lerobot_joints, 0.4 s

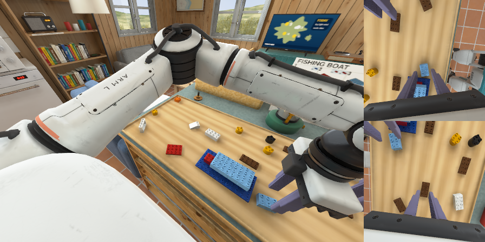R joints 113 45 -114 94 -74 82 -43, 494 -253 71, 0 0 -100, 100 -5 0, 29. L joints 108 -2 -100 89 109 -80 10, 377 -86 69, 0 0 -100, -97 -22 0, 46. Torso joints 274. Base. Camera 138 50 431, 61 45 -65, 59 -80 0
{"right_j1.pos": 113.3, "right_j2.pos": 45.1, "right_j3.pos": -113.6, "right_j4.pos": 93.7, "right_j5.pos": -74.1, "right_j6.pos": 82.3, "right_j7.pos": -42.7, "right_grip.pos": 23, "left_j1.pos": 108.4, "left_j2.pos": -2.2, "left_j3.pos": -100.1, "left_j4.pos": 88.6, "left_j5.pos": 108.8, "left_j6.pos": -80.3, "left_j7.pos": 10.5, "left_grip.pos": 36, "t1.pos": 273.8, "forward.pos": 0.0, "left.pos": 0.0, "turn_left.pos": 0.0}

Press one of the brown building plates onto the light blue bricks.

{"right_j1.pos": 113.3, "right_j2.pos": 45.1, "right_j3.pos": -113.6, "right_j4.pos": 93.8, "right_j5.pos": -74.1, "right_j6.pos": 82.3, "right_j7.pos": -42.7, "right_grip.pos": 23, "left_j1.pos": 105.4, "left_j2.pos": -2.8, "left_j3.pos": -104.1, "left_j4.pos": 89.5, "left_j5.pos": 105.9, "left_j6.pos": -76.0, "left_j7.pos": 11.8, "left_grip.pos": 35, "t1.pos": 273.9, "forward.pos": -0.2, "left.pos": 0.0, "turn_left.pos": 0.0}
